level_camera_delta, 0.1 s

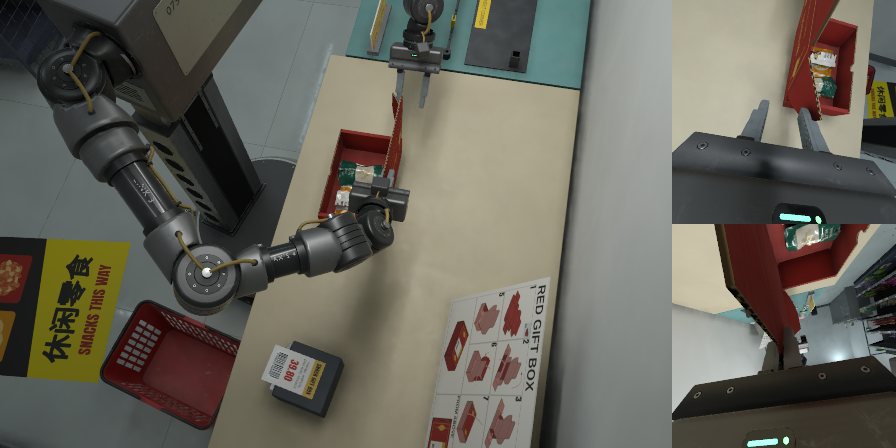R 8 1079 571, 20 50 84, -97 -1 23, 3. L 67 1119 780, -14 79 -60, -97 1 23, 41. Base. Camera 1288, -8 91 40, 100 9 0

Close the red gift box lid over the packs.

R501502500500501500498 L481501484495500502501 B500500500
